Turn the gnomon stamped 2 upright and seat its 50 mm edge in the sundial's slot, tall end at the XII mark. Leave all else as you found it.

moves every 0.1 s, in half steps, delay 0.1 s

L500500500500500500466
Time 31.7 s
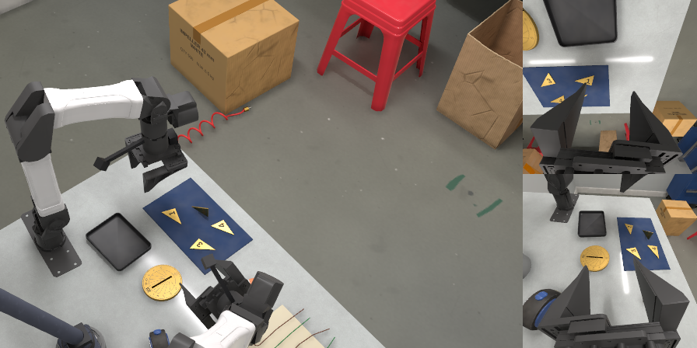C553 R489815421448552568568476570075 L454817481500600500444500583075

L507500499499494498500
L518502500495484497500
L531504499492470494500
L540504497489458494500
L544504496485448492500
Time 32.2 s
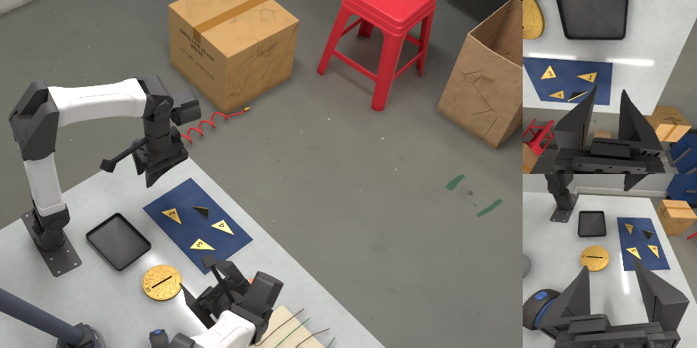C553 R489815421448552568568476570075 L457817481503600497434504575041

L550506496482438492500
L551506498479434492500
L550506499478434493500
L547506499475432493500
L545506500475434495500
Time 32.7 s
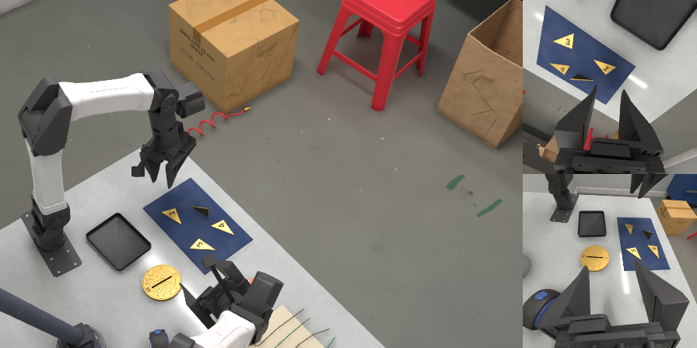C553 R489815421448552568568476570075 L468819480513598485407517532041

L545508500473432497500
L544510501472434498500
L541510501469436498500
L540510503467436499500
L541512504466436501500
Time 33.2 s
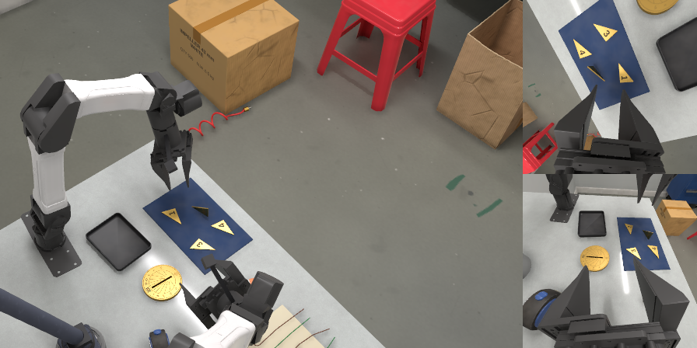C553 R489815421448552568568476570075 L478821480526593474405520476041

L541514504466436503500
L537518502464440505500
L531520502464446505500
L528522499469452504500
L526522496473462502500
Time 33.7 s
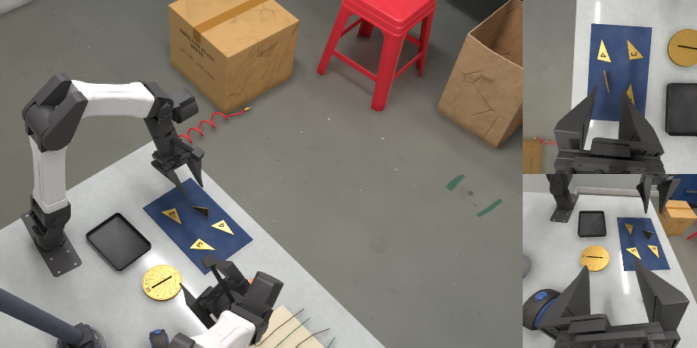C553 R489815421448552568568476570075 L486825481538586465427504432041

L519520497481474503500
L513516497489486502500
L507512496
L505508496497496500500
hold
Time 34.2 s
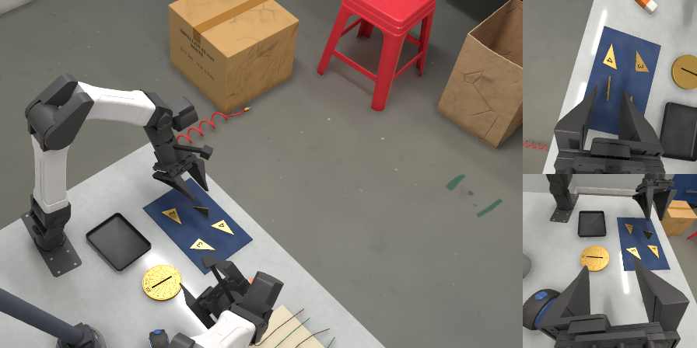C553 R489815421448552568568476570075 L489828480542583462439495421041

hold
L502498499499500498500
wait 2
L506510495
L511524491
L514538488
L515544487500500500485
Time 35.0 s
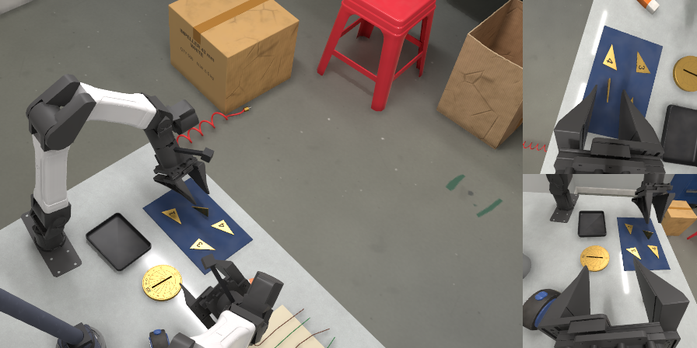C553 R489815421448552568568476570075 L490831479542582462439495421041

L514540488
L511534491
L508524493
L505516496
hold
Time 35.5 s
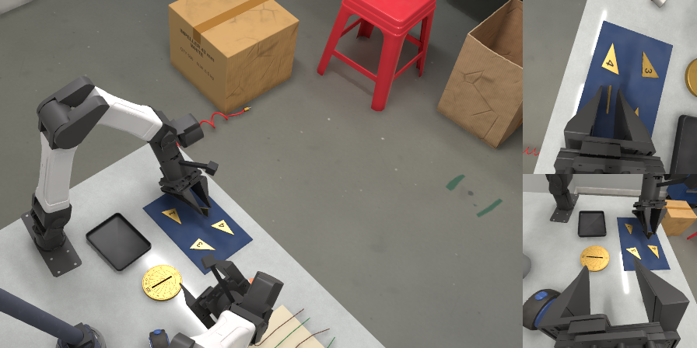C553 R489815421448552568568476570075 L492839477542582462439495421026

hold
L501504502
L501504502501500502474
hold
hold
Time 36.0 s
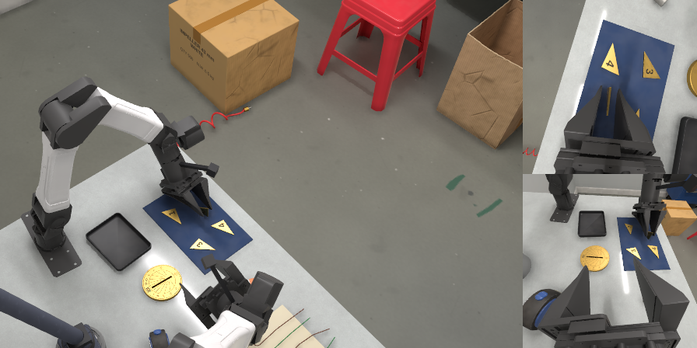C553 R489815421448552568568476570075 L493840476542582462439495421006

hold
hold
hold
L499488496501502502500
L495476488503508500500
L492466475506520500500
